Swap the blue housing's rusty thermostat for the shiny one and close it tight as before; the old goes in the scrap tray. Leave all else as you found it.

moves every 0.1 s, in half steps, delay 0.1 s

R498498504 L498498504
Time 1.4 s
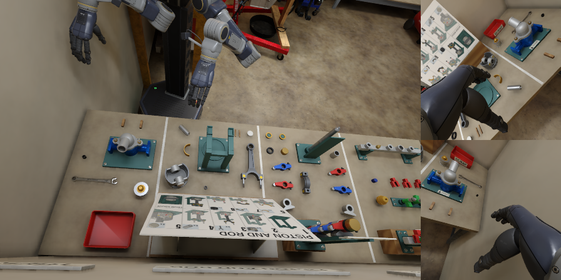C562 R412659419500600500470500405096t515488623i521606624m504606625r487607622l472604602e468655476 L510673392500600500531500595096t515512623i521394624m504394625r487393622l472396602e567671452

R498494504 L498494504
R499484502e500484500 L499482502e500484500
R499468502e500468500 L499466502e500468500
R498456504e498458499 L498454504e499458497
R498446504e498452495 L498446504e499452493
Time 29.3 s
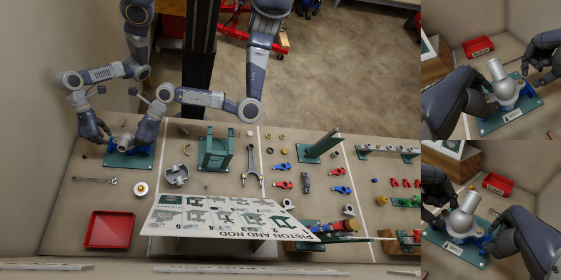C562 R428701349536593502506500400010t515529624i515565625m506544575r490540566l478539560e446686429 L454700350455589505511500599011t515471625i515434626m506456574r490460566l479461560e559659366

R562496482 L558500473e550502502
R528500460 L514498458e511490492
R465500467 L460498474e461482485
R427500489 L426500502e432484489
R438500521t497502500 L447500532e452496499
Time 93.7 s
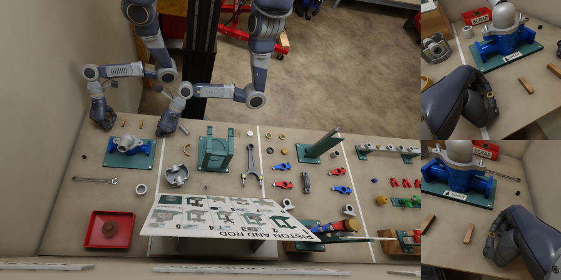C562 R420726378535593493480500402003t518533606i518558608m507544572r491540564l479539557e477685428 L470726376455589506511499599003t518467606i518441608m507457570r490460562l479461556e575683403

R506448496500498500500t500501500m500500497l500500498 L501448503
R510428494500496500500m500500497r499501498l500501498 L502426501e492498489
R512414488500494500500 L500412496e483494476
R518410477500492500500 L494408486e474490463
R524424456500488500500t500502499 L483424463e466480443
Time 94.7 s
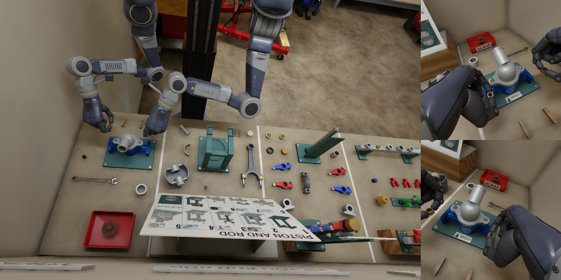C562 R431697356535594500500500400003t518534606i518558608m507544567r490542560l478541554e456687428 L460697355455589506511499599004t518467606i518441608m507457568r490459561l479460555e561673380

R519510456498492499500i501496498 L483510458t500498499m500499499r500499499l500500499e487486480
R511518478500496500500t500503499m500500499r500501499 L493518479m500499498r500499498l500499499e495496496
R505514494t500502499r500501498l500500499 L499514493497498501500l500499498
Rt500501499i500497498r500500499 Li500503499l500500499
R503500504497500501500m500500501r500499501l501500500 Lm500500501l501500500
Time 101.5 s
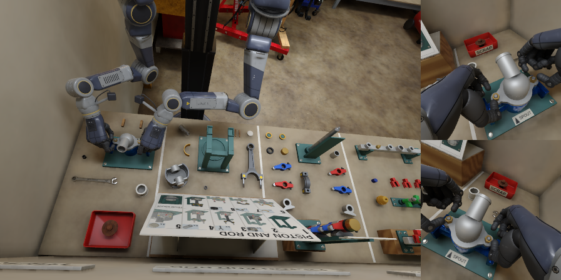C562 R434704346535594501505500400008t506532604i517565608m506544574r490540566l479539560e455687427 L460704345455589505511500599012t518472607i518435608m507457574r490460566l478461559e563674381

R453500524 L453500533t500499500
R434502490t501500500 L433500501
R452504461e440494482 L443498472
R503502462 L495502460
R556500485 L554498475e549510509
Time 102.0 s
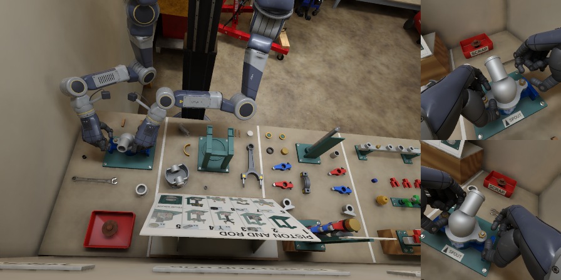C562 R430705344536593503506500400011t518529606i517565608m506544574r490540566l479539560e450686426 L452705344455589506512500599011t517472607i518435608m507457574r490460566l478461559e557671379

R569496509 L568496498e553518519
R543494526 L543500512t496497498e523514516
R521498526t508496503 L510502516t495496498e496504505
R508500515t511497503 L486498515t498499499e481494493
R488500505t505499501 L481498506t500501500
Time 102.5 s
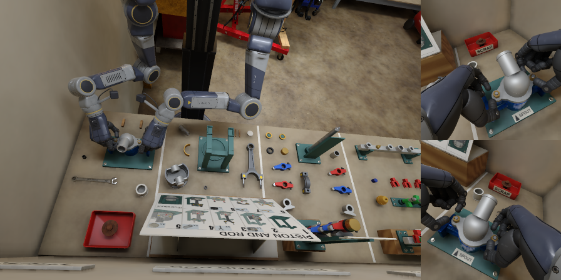C562 R437704347536593502507500400011t516529607i517565608m506544574r490540566l479539560e456687428 L459704346455589505511500599010t517470606i518435608m507457574r490460566l478461559e562673381

R486500502t502500500 L482500505t501501500
R490500502
Rt499501500 L499498502
hold
hold
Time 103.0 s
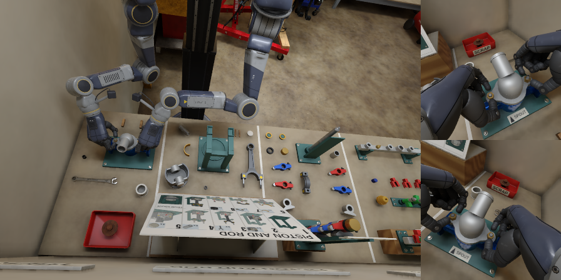C562 R434704347536593502506500400011t518529607i517565608m506544574r490540566l479539560e455687428 L456704347455589505511500599011t518471606i518435608m507457574r490460566l478461559e560673380

hold
R502498501
R504498502 L504500502
R519498503 L522498500
R532498507 L539498501
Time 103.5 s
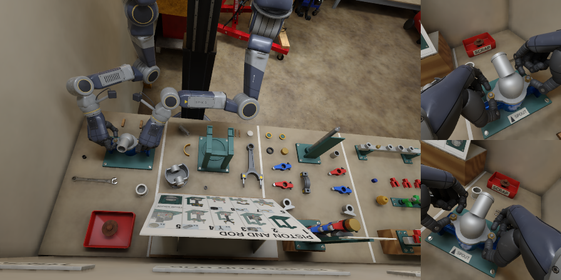C562 R435704347536593502506500400011t517529607i517565608m506544574r490540566l479539560e455687428 L457704347455589505512500599011t518471606i518435608m507457574r490460566l478461559e560673380

R525498517 L531500513
R502498523 L508498524
R463500517 L464498523
R435500501 L432500511e442474465
R446500474 L443498485e453470464
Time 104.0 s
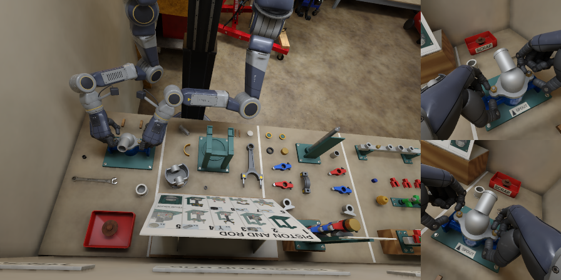C562 R435704350536593502507500400012t517529607i518568609m506544574r490540566l479539560e458687429 L458704349455589505510500599012t518471606i517433608m507457574r490460566l478461559e562675383

R481502457 L476500464500500500500e483480476
R536500471 L531498464
R572496499500500500500 L571496483t501499500
R560496532 L565500518
R535498551t508499502 L533502536t494497499
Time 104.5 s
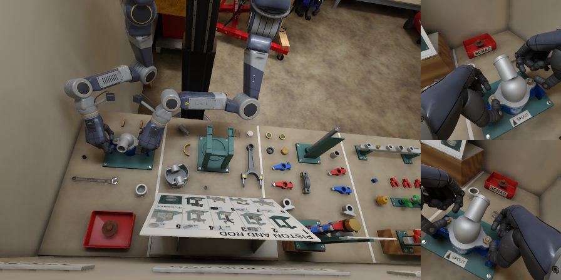C562 R434704346535594501505499400006t505534603i517565608m506544574r490540566l479539560e455687428 L460704345455589505511500599012t519472607i518435608m507457574r490460566l478461559e564675383

R492500539t515495504 L476498540
R440498509t505498501 L439498519e441474467
R443500475t501499500 L441500484e452468461
R462502455 L465502463
R527502471 L522500464
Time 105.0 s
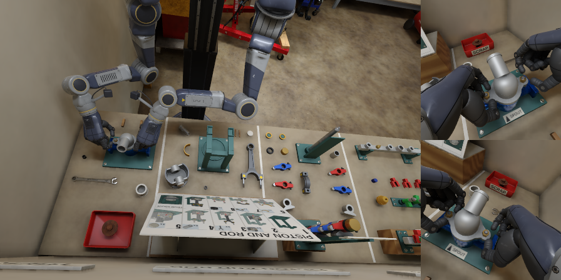C562 R430704346536593503507500400011t518529607i518565608m506544574r490540566l479539560e452686426 L453704347455589505511500599011t517471607i517434608m507457574r490460566l478461559e557671379

R568498498 L568496484t501500500
R556494518 L558498508
R532496527 L527500518t495496498
R514500520t510496503 L496498518t497497498
R494500508t508499501 L482500509t499499499
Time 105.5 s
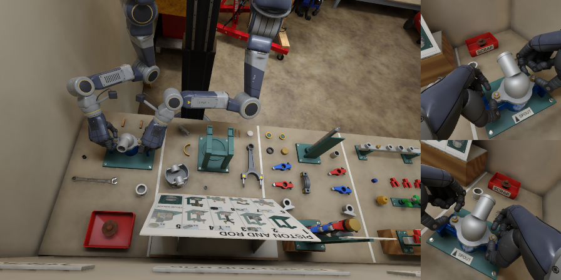C562 R437704347536593502507500400011t516529607i517565608m506544574r490540566l479539560e456687428 L459704346455589505511500599010t517471606i518435608m507457574r490460566l478461559e562674382

R485500504t502500500 L480500504
R486502502500500500500 L485498504
R493500501500494500500t499500500 L496500505500494500500
R499496502500486500500 L503498504500484500500e490498497
R504496502500476500500 L507498504500476500500
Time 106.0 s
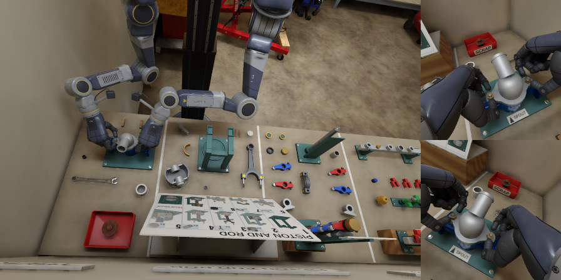C562 R434704347536593504510500400011t518528607i517565608m506544574r490540566l479539560e454686427 L456704347455589504507500600010t517470606i518435608m507457574r490460566l478461559e559673381

R504498502500472500500 L505498503500472500500
R500500500500476500500 L503500504500476500500
R499500502500482500500 L501500503498484499500
L502498501500492500500
hold
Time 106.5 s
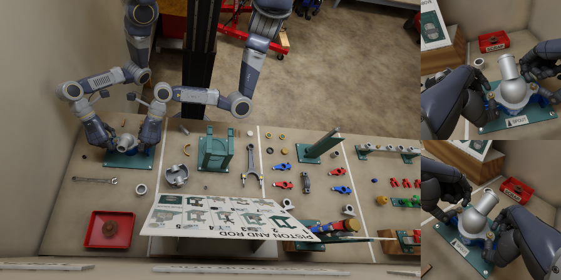C562 R434704347535593511530500405011t518528607i517565608m506544574r490540566l479539560e446686424 L456704347455589494487500599010t517470606i518435608m507457574r490460566l478461559e554673382

L504498502
hold
R502498501
hold
Rt500505500i501495500 Lt501496501i501505500
hold
Ri501495500 Li500505500
